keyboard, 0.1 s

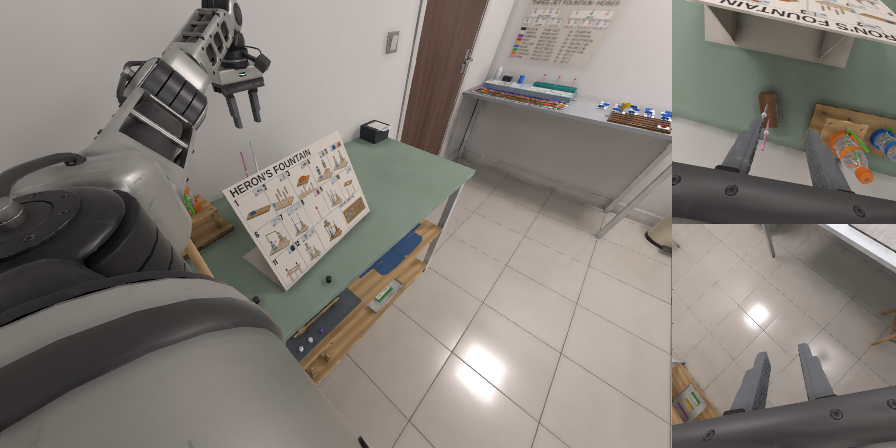R 526 171 -188, 56 82 10, 18 0 -98, 31. L -231 232 642, -1 100 0, -65 -1 -76, 46. Base. Head 45 43. Camera 574, 0 69 73, 100 0 0

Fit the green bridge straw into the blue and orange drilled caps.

B -19 0 0.0
